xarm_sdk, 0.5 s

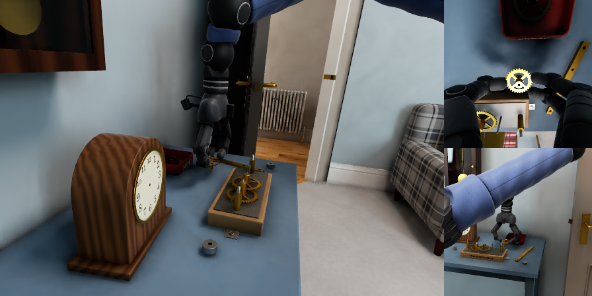R 720 -172 48, 0 0 -100, 9 -100 0, 39, tips 0 -31 159, 15 31 160, -15 30 160. Base. Camera 443 401 299, 38 -87 -32, -91 -42 7
arm.set_servo_cartesian([719.8, -171.8, 48.1, -179.9, -0.2, 5.2])
arm.set_gripper_position(220)
arm.move_thumb(0.0, -31.0, 158.8)
arm.move_index(15.2, 31.2, 160.0)
arm.move_middle(-15.2, 30.4, 160.0)
base.move(0.0, 0.0, 0.0)

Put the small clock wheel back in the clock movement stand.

arm.set_servo_cartesian([684.3, -162.5, 104.1, -179.4, -0.7, -35.2])
arm.set_gripper_position(135)
arm.move_thumb(0.0, -27.1, 157.4)
arm.move_index(15.2, 28.2, 158.9)
arm.move_middle(-15.2, 27.5, 158.9)
